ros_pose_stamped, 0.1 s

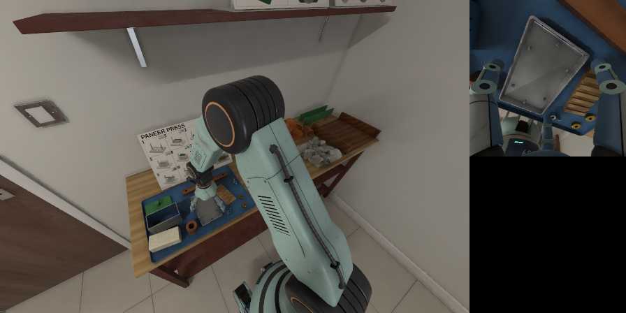R 417 91 39, 0 -1 -100, 1 -100 1, 142, tips 0 -82 147, 71 41 147, -71 41 147. Base. Camera 42 169 712, 61 -35 -71, -50 -86 0
pose: {position: {x: 0.4174, y: 0.0914, z: 0.0390}, orientation: {x: 1.000, y: 0.003, z: -0.001, w: 0.003}}
gripper: {position: 0.1421}
thumb: {thumb_x: 0.0000, thumb_y: -0.0820, thumb_z: 0.1466}
index: {index_x: 0.0708, index_y: 0.0408, index_z: 0.1467}
middle: {middle_x: -0.0708, middle_y: 0.0408, middle_z: 0.1467}
base: {forward: 0.0000, left: 0.0000, turn_left: 0.000}

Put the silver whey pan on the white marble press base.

pose: {position: {x: 0.4170, y: 0.0916, z: 0.0263}, orientation: {x: 1.000, y: 0.001, z: 0.001, w: 0.001}}
thumb: {thumb_x: 0.0000, thumb_y: -0.0818, thumb_z: 0.1467}
index: {index_x: 0.0707, index_y: 0.0407, index_z: 0.1468}
middle: {middle_x: -0.0707, middle_y: 0.0407, middle_z: 0.1468}
base: {forward: 0.0000, left: 0.0002, turn_left: 0.000}
